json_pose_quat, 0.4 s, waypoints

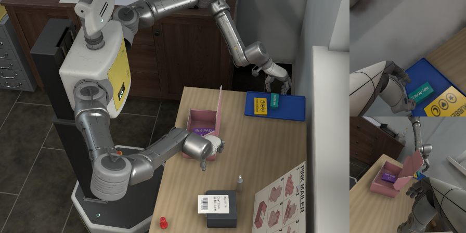R 498 -214 914, 0 0 -100, 32 95 0, 80, tips 11 3 134, 25 99 136, 7 99 135, -11 99 132. L 743 271 810, 0 0 -100, -100 1 0, 43, tips 14 -21 134, 25 -80 135, 7 -80 135, -11 -81 132. Base. Camera 631 -1152 2259, -17 63 -76, 98 18 -6
{"right": {"position": [0.498, -0.214, 0.914], "rotation": [0.001, 0.162, 0.987, 0.001], "gripper": 0.080, "thumb": [0.011, 0.003, 0.134], "index": [0.025, 0.099, 0.136], "middle": [0.007, 0.099, 0.135], "ring": [-0.011, 0.099, 0.132]}, "left": {"position": [0.743, 0.271, 0.810], "rotation": [0.001, -0.703, 0.711, 0.002], "gripper": 0.043, "thumb": [0.014, -0.021, 0.134], "index": [0.025, -0.080, 0.135], "middle": [0.007, -0.080, 0.135], "ring": [-0.011, -0.081, 0.132]}, "base": [0.000, 0.000, 0.000]}

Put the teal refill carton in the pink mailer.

{"right": {"index": [0.025, 0.099, 0.135], "middle": [0.006, 0.099, 0.135]}, "left": {"position": [0.744, 0.270, 0.759], "index": [0.025, -0.080, 0.136], "ring": [-0.011, -0.081, 0.131]}}
